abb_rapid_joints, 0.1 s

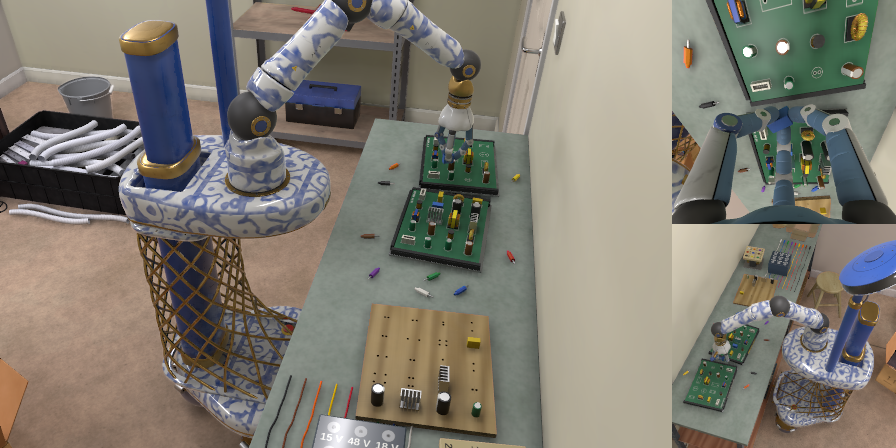R joints -41 42 -18 87 15 55 55, 514 252 112, -2 0 -100, 79 -61 -2, 14, tips 0 -15 146, 13 7 146, -13 7 146. Torso joints 539. Base. Camera 517 -1170 940, -17 78 -61, 98 22 0
MoveAbsJ [-41.1,41.7,-18.3,87.3,15.5,54.6,55.4], vmax, fine, tool0;
g_MoveTo 13.5;
Set_thumb [0.0,-15.4,146.0];
Set_index [12.5,7.1,146.1];
Set_middle [-12.7,7.1,145.9];
Set_torso [539.0];
Set_base [0.0,0.0,0.0];

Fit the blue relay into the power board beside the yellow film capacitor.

MoveAbsJ [-46.3,46.9,-19.2,77.7,16.9,58.6,68.1], vmax, fine, tool0;
g_MoveTo 0.0;
Set_thumb [0.0,-9.1,143.1];
Set_index [4.8,2.9,142.4];
Set_middle [-4.7,1.9,141.6];
Set_base [0.0,0.2,0.0];
